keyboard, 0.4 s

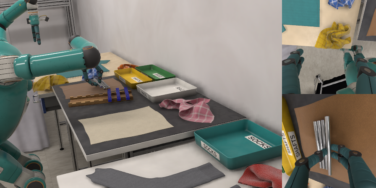R -268 469 1757, 32 94 12, -89 35 -31, 6, tips 0 -12 145, 12 12 146, -12 11 146. L -625 268 2042, 0 100 0, 36 0 -93, 126, tips 0 75 145, 12 -74 147, -12 -74 147. Base. Camera 498, -2 30 95, 100 8 0

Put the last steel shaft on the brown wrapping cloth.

R> f5 x6 thumb 0 -4 2 index 0 3 1 middle 0 3 1
